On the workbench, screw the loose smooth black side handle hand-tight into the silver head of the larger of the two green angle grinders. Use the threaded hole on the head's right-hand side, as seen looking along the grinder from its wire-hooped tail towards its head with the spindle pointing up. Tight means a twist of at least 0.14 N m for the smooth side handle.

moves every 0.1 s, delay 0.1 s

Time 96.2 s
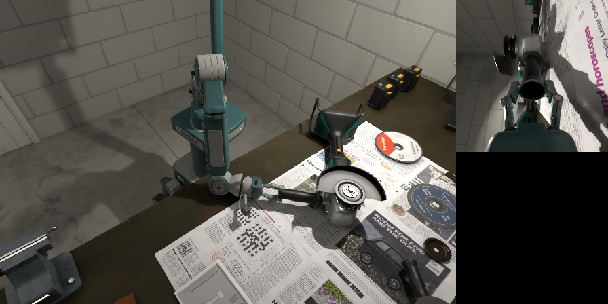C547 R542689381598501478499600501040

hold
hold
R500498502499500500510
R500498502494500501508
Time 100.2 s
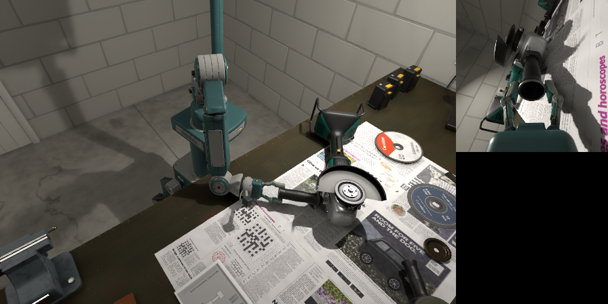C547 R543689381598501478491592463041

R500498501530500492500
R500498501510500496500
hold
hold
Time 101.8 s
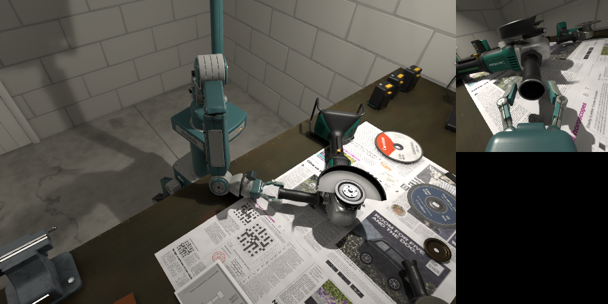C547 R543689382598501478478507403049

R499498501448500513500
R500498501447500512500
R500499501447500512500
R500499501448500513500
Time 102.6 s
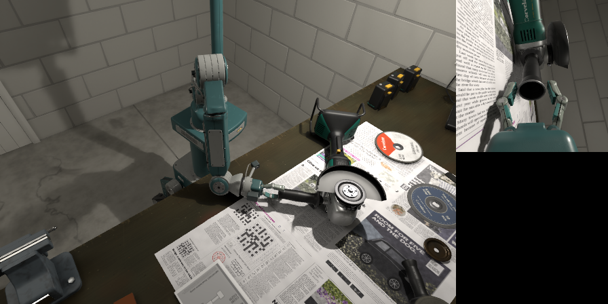C547 R543689382598501478500400498049

R500499501496500501500
R499499501502500499500
R499498501522500495500
R500498501542500490500
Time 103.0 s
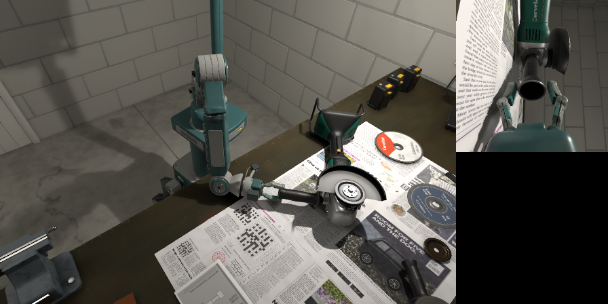C547 R543689382598500478502400508049

R500498501551500488500
R500498501553500487500
R500498501553500487500
R500498501553500487500
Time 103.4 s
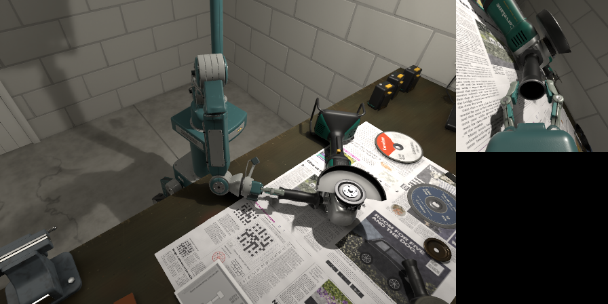C547 R543689382598501478487421440041

R500498501553500487500
R500498501553500487500
R500498501553501487500
R500499501553501487500
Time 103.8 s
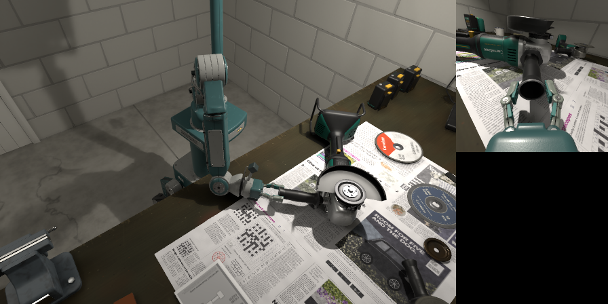C547 R543689381598501479479492403041

R500499501553501487500
R500498501553500487500
R500498501553500488500
R501498501553500487500
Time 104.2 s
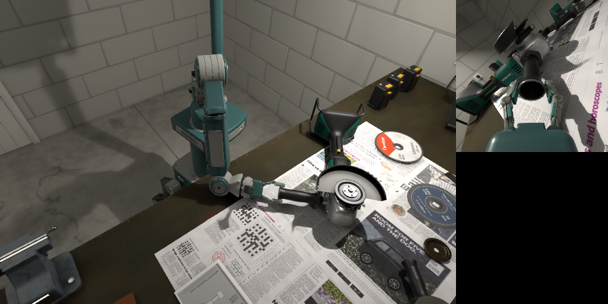C547 R543689381598500478484569429041

R500498501553500487500
R500498502549500488500
R500498502530500492500
hold
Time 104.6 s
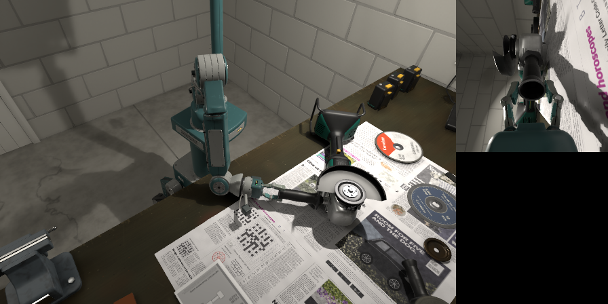C547 R543689381598501478499600501041

R500498501501500499500
R500498501500500499500
hold
R500498501499500499510
R500498501499500499508
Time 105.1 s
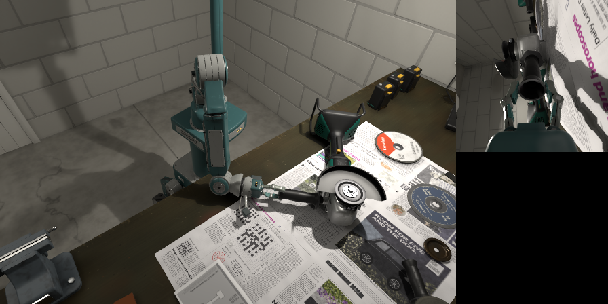C547 R543689381598501478501599510041

R500498502495500501500
R500498502478500505500
R500498501461500509500
R500499501454500511500
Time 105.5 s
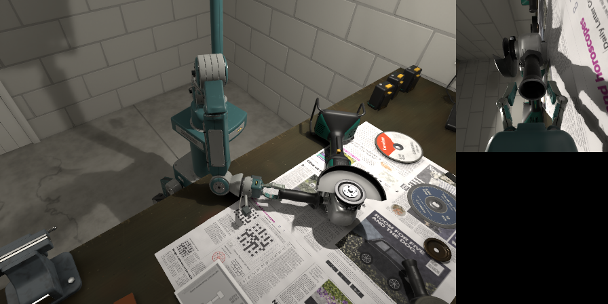C547 R543689382598501478498600495049

R500499501453500511500
R500498501453500511500
R499498501452500511500
R499498501452500511500
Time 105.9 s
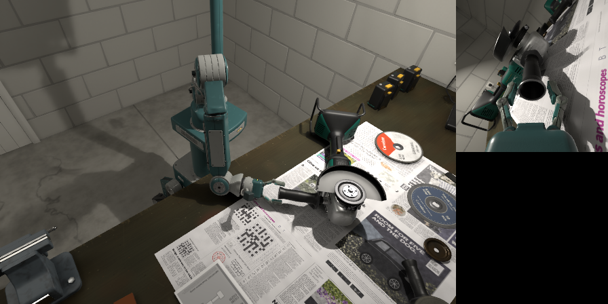C547 R543689382598501478484571431049

R500499501453500511500
R500499501453500511500
R500498501453500511500
R499498501453500511500
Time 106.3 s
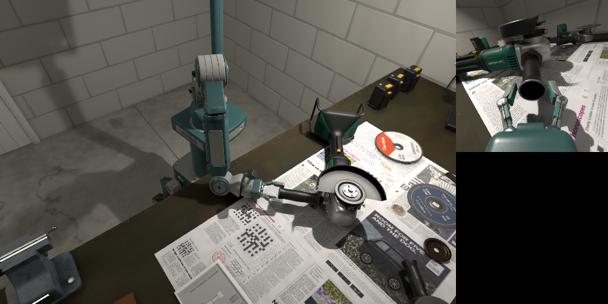C547 R543689382598500478478504402049

R499498501453500512500
R500499501452500512500
R500498501452500511500
R500498501453500511500
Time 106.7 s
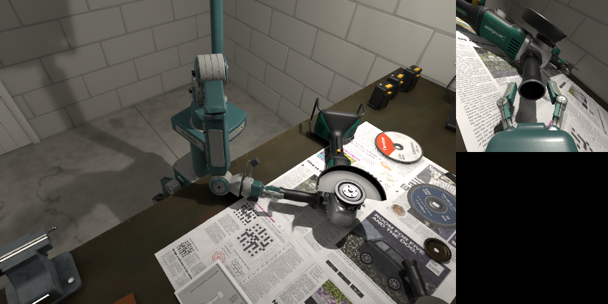C547 R543689382598501478484435426049

R499498501456500510500
R499499501472500507500
R500499500489500503484
R500498501496500501500
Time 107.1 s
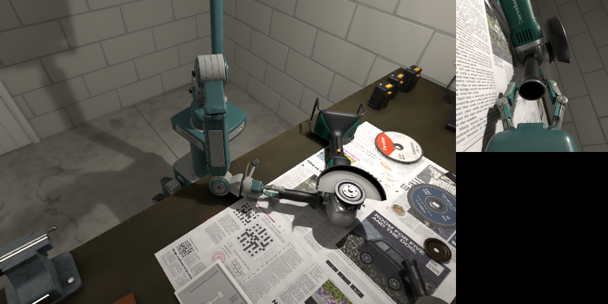C547 R543689382598501478495403476049

hold
R500498501499500500500
hold
hold
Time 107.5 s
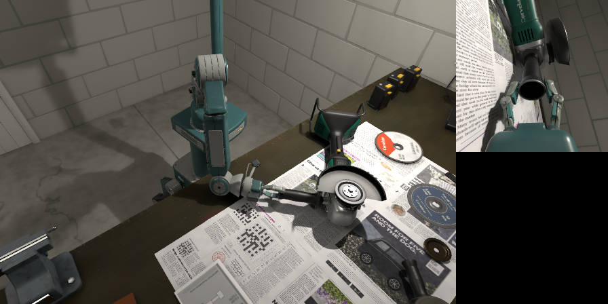C547 R543689381598501478496402481041

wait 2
R500498501517500496490
R500498501534500492500
R500498501539500490500
R500498501539500490500
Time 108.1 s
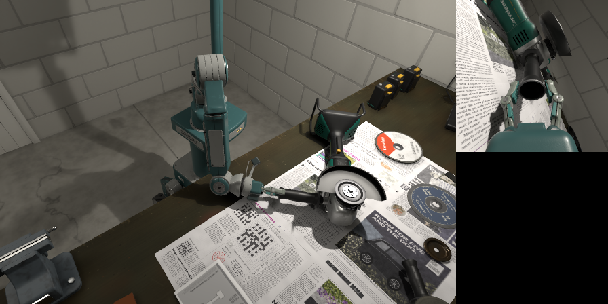C547 R543689381598501478490414449041

R500498501540500490500
R500498501540501490500
R500498501539501490500
R500498501539501490500
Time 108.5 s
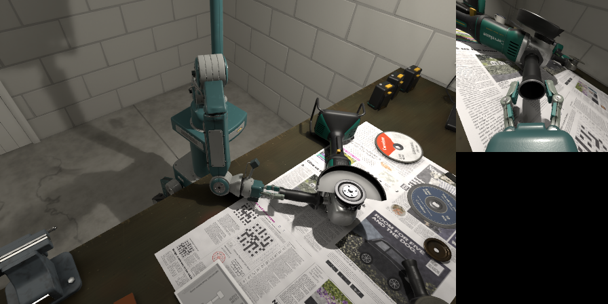C547 R543689381598501479481461410041

R500498501540501490500
R500498501540501490500
R500498501539501490500
R500498501538501491500
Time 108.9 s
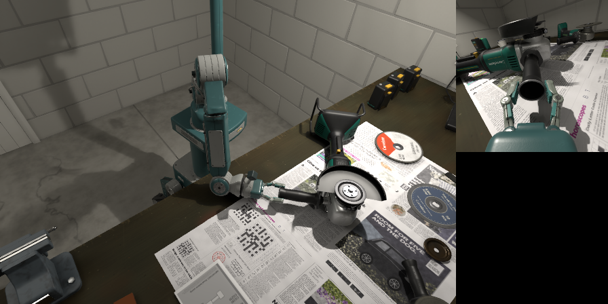C547 R543689381598501479479522405041

R500498501498500500500
hold
hold
hold
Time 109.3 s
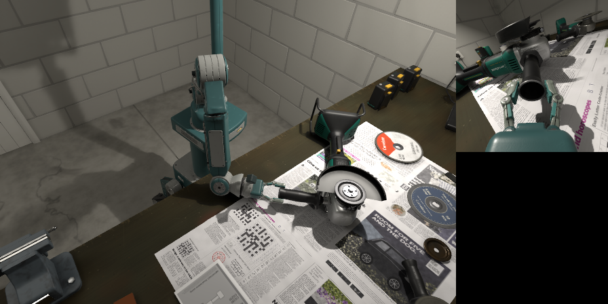C547 R543689381598500478479529407040

hold
R500499501505499499500
R500499501512499497500
R500498501515500497500
R499498501514500497500
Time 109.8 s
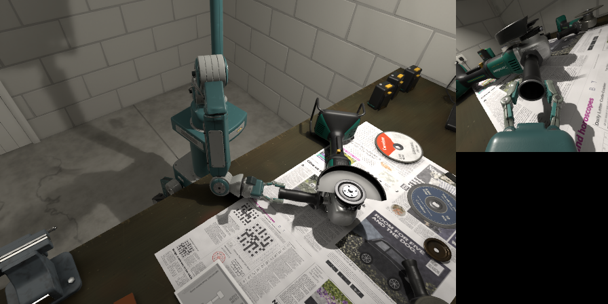C547 R543689381598500479480537409040

R499498501508500498500
hold
hold
hold
hold
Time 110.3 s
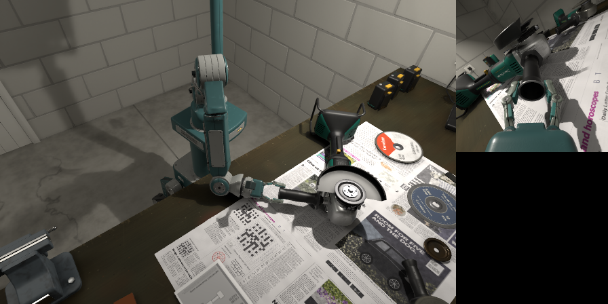C547 R543689381598501479481548414039

R499499502
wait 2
R499499502503500499500
R499499502505500499500
R499499502505500499500
R499499502504500499500
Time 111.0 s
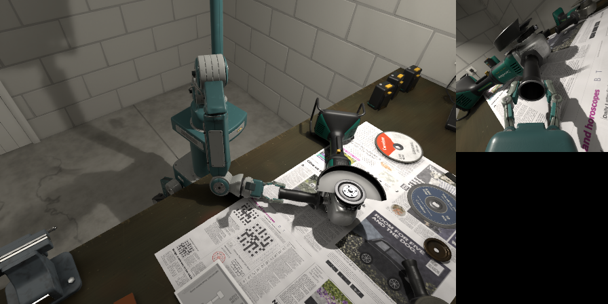C547 R543689381598501479481552416039

R499499502503500499500
hold
hold
R500498501500500500500
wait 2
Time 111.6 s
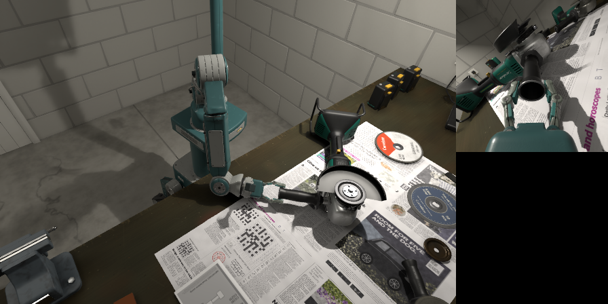C547 R543689381598501479482554418039

hold
R500498501500500500516
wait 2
R499499501
R493498503
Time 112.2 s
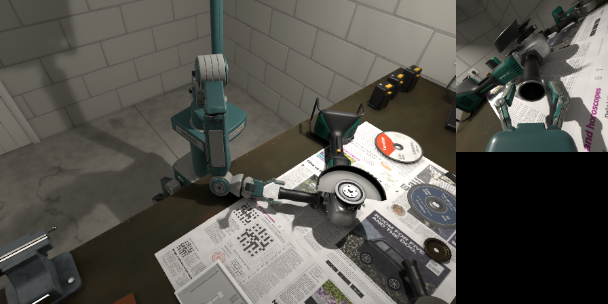C547 R543689381598501479482554418055

R476494507500500502500
R467489509499499505504
R475485507496499510500
R485482505495498513506
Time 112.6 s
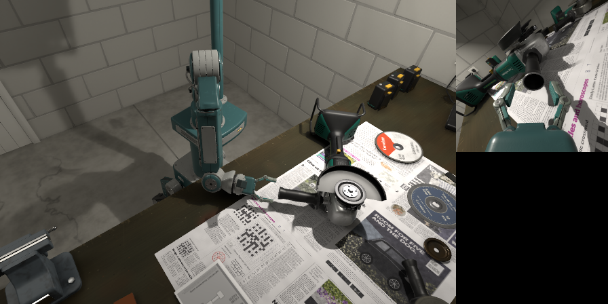C547 R534687383598504479480553418057

R489481504495498514500
R490480503494498515504
R490480504494498515500
R490480504494498514504
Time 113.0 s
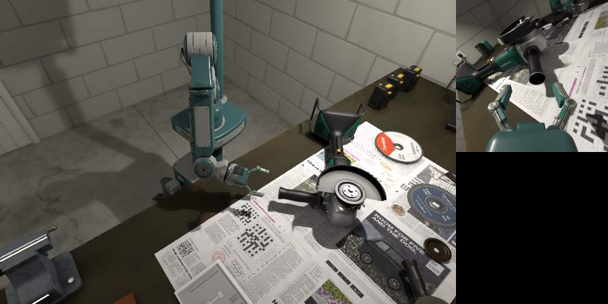C547 R529679384595522481473541413066

R490480504495498514500
R491483503495499512500
R495490502497500507500
hold
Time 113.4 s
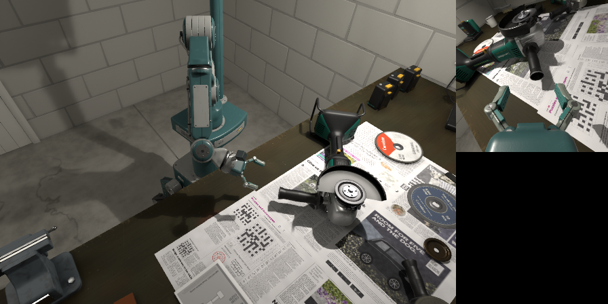C547 R524671386590539480468527409070

hold
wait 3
R501499501
hold
R500499501500499500500
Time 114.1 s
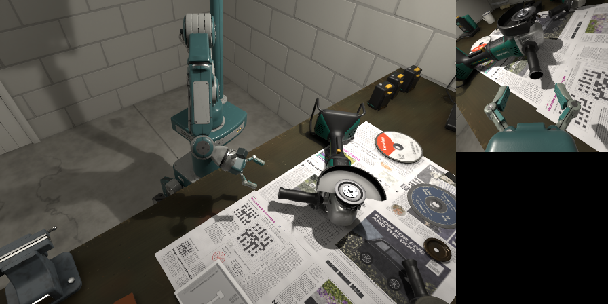C547 R524671386589541480467526409070

hold
hold
hold
hold
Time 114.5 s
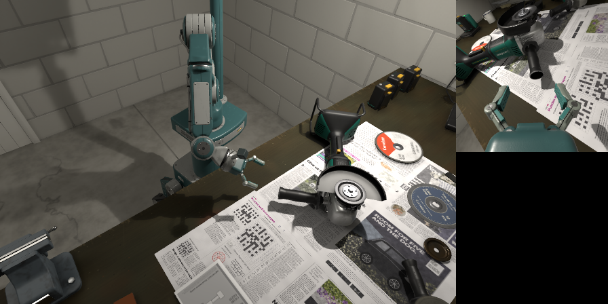C547 R525671386589541480468526409070

hold
hold
hold
hold
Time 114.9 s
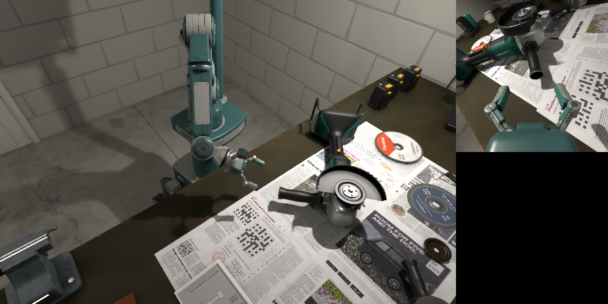C547 R525671386589541480468526409070

hold
hold
hold
hold
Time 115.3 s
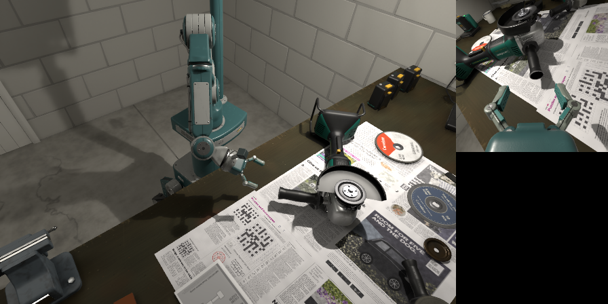C547 R525671386589541480468526409070

done
